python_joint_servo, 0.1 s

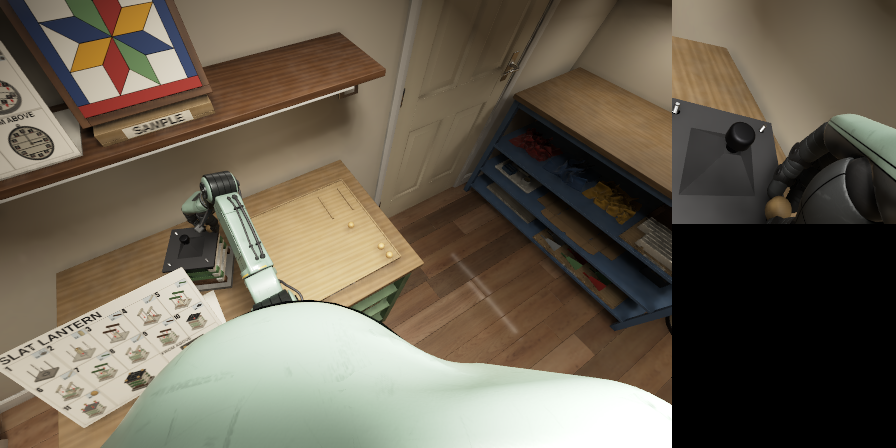R joints -10 25 86 20 -80 -33, 684 198 191, 0 0 -100, 70 72 0, 15, tips 19 40 149, 31 75 150, 8 73 149, -13 50 70. Torso joints 818. Base. Camera 97 -23 936, 52 -18 -83, -33 -95 0
arm.servo_j([-0.181, 0.445, 1.497, 0.357, -1.404, -0.579])
arm.gripper.move(0.015)
arm.move_thumb(0.019, 0.040, 0.149)
arm.move_index(0.031, 0.075, 0.150)
arm.move_middle(0.008, 0.073, 0.149)
arm.move_ring(-0.013, 0.050, 0.070)
torso.move(0.818)
base.move(0.000, 0.000, 0.000)

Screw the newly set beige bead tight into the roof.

arm.servo_j([-0.239, 0.395, 1.577, 0.161, -1.349, -0.252])
arm.gripper.move(0.000)
arm.move_thumb(0.021, 0.052, 0.145)
arm.move_index(0.030, 0.068, 0.148)
arm.move_middle(0.008, 0.069, 0.147)
arm.move_ring(-0.013, 0.051, 0.068)
